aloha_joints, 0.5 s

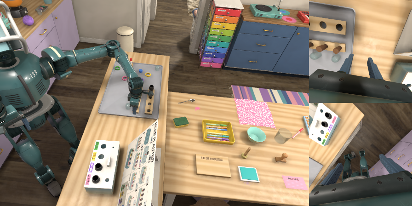R joints 140 39 -109 102 -50 97 -121, 383 -165 378, 0 0 -100, 0 -100 0, 110. L joints 102 70 -109 92 -85 83 53, 455 422 123, 0 -2 -100, 53 -85 1, 43. Torso joints 414. Base. Camera 1055 -180 1084, -42 55 -72, 74 66 7
[1.785, 1.226, -1.899, 1.613, -1.487, 1.440, 0.922, 0.39, 2.442, 0.687, -1.898, 1.787, -0.879, 1.690, -2.111, 1.00, 0.414, 0.000, 0.000, 0.000]

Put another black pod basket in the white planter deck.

[1.752, 1.413, -1.870, 1.451, -1.516, 1.452, 0.780, 0.39, 2.442, 0.687, -1.898, 1.786, -0.880, 1.690, -2.111, 1.00, 0.414, 0.000, 0.000, 0.000]
